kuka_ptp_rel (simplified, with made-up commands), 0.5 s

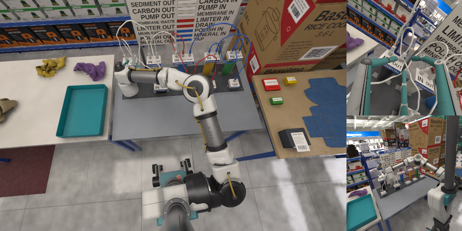R joints 124 -4 -118 72 -128 61 6, 833 137 1019, 92 -2 -39, -1 -100 2, 46, tips 0 -29 199, 25 14 199, -26 15 199. Torso joints 245. Base. Camera 154 -11 1742, 35 -6 -93, -16 -99 0

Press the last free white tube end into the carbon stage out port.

PTP_REL {A1 6.22, A2 4.71, A3 7.33, A4 9.03, A5 18.63, A6 7.31, A7 -7.93}
GRIP(45.0)
